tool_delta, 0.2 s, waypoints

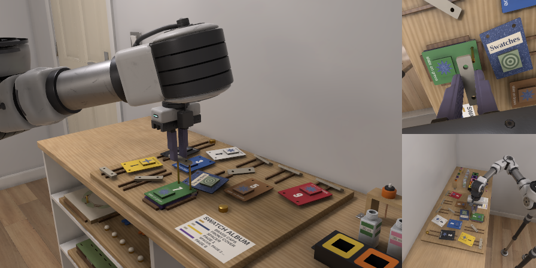R -62 327 824, 1 100 -1, 77 0 64, 17. Base. Camera 448, -1 32 95, 100 2 0

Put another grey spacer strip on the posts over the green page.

R500507502500500500483 B500500500
